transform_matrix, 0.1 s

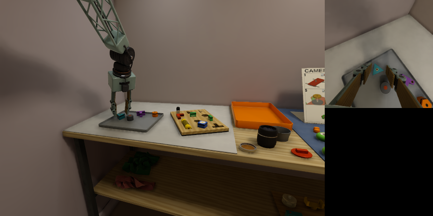R 1098 293 49, 26 31 -91, 77 -64 0, 57. Base. Camera 323 -232 327, 91 31 -29, 32 -95 -4
matrix: 0.586 0.766 0.263 1.098 0.699 -0.643 0.313 0.293 0.409 0.000 -0.913 0.049; gripper: 0.057
base: 0.000 0.000 0.000

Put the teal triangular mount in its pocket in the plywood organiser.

matrix: 0.586 0.766 0.263 1.098 0.699 -0.643 0.313 0.293 0.409 0.001 -0.913 0.050; gripper: 0.036
